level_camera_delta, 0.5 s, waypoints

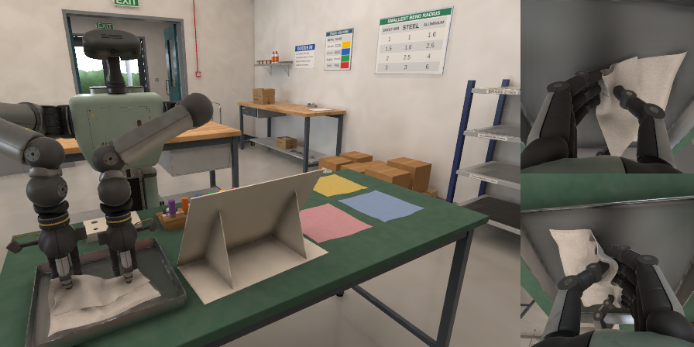R -464 478 658, 4 100 -4, -51 5 86, 0, tips 0 -6 143, 23 5 144, 0 11 147, -23 5 145. L -358 511 739, 3 100 -5, 50 -5 -86, 17, tips 0 18 145, 23 -17 147, 0 -17 147, -23 -17 147. Base. Camera 537, 0 30 95, 100 0 0

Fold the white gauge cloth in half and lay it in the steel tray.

R505486503501500500500t500506497i500500500m500494498r500500501 L495499498501500500513t500506500i500493500m500493500r500493500 B500500500
